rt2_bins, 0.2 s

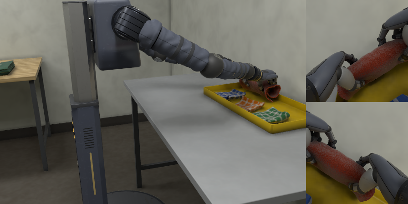R 785 -33 72, 46 23 -86, 86 12 50, 44, tips 16 13 125, 24 73 126, 7 71 125, -10 43 56, -22 42 51. L 781 96 71, 48 -21 -86, -86 8 -50, 44, tips 15 -16 125, 24 -76 125, 6 -74 125, -10 -43 56, -22 -42 51. Base. Camera -187 -1351 530, 26 91 -32, 96 -28 -4

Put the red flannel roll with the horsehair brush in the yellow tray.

0 118 127 118 127 145 129 177 128 128 128 128 128 128 128 128 128 128 128 128 128 128 128 118 128 118 128 145 128 177 128 128 128 128 128 128 128 128 128 128 128 128 128 128 128 128 128 128
